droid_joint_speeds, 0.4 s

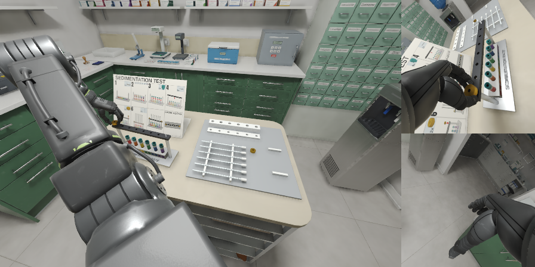R joints 4 124 5 133 83 -64 82, 415 -339 1117, 0 0 -100, 88 -48 0, 81, tips 13 -10 103, 18 89 104, 3 90 105, -11 90 102, -24 88 86. L joints 15 122 -100 61 28 79 55, 104 709 1021, 0 0 -100, -94 34 0, 20, tips 12 -23 104, 20 -55 105, 5 -56 105, -9 -35 47, -18 -35 43. Torso joints 723. Base. Head 54 41. Camera 102 69 1402, 45 61 -66, 80 -59 0

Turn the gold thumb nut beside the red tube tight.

[0.00, 0.00, 0.00, 0.00, 0.00, 0.00, 0.00, 0.00, 0.000, 0.000, 0.000, 0.000, 0.000, 0.000, 0.000, 0.000, 0.000, 0.000, 0.000, 0.000, 0.000, 0.000, 0.000, 0.00, 0.00, 0.00, -0.01, 0.00, 0.01, 0.00, 0.66, 0.000, 0.036, 0.007, 0.002, -0.021, 0.003, 0.000, -0.021, 0.006, 0.000, 0.000, 0.000, 0.000, 0.000, 0.000, 0.000, 0.000, 0.000, 0.000, 0.00, 0.00]
